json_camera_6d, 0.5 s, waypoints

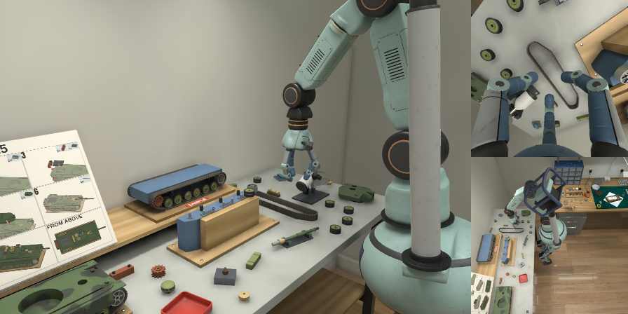R 191 57 1191, 1 96 26, -95 -7 30, 43, tips 0 -29 146, 26 15 147, -26 15 146. Base. Camera 530, 0 -96 -28
{"arm": {"position": [0.191, 0.057, 1.191], "rotation": [-0.306, 0.253, -0.918, -0.952, -0.072, 0.297], "gripper": 0.043, "thumb": [0.000, -0.029, 0.146], "index": [0.026, 0.015, 0.147], "middle": [-0.026, 0.015, 0.146]}, "base": [0.000, 0.000, 0.000]}

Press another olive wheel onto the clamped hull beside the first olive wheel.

{"arm": {"position": [0.308, 0.060, 1.254], "rotation": [-0.656, 0.213, -0.724, -0.755, -0.178, 0.631], "gripper": 0.043, "thumb": [0.000, -0.029, 0.146], "index": [0.025, 0.014, 0.146], "middle": [-0.025, 0.015, 0.146]}, "base": [0.000, 0.000, 0.000]}
